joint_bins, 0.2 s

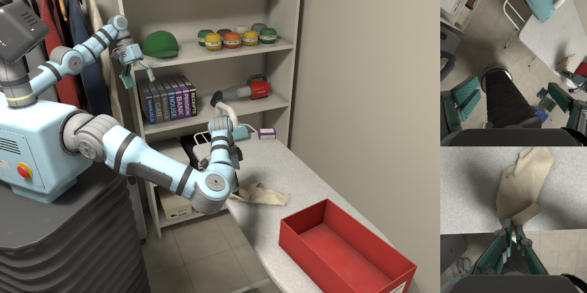R joints 6 65 115 61 -101 69, 331 -437 943, 12 -11 -99, -74 -67 -1, 7. L joints 100 -13 16 25 -114 15, 520 17 1175, -8 -34 -94, -12 -93 35, 120. Torso joints 368. Camera -481 -766 1624, 78 36 -52, 40 -92 -3

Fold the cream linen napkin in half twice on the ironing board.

120 120 130 118 132 128 16 128 128 128 128 128 128 255 128
